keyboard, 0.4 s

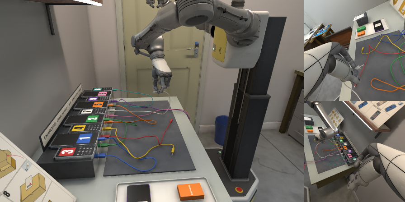R 22 -32 1286, 13 98 -12, -71 1 -70, 12, tips 16 31 122, 18 71 124, 7 47 80, -11 44 71. L 28 321 802, -10 99 -6, -49 0 87, 0, tips 18 -42 122, 19 -61 123, 7 -49 68, -11 -47 60. Base. Camera 487, 0 41 91, 100 0 0

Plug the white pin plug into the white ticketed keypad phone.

R> w1 x1 L> a70 f13 w11 i1 e13 l3
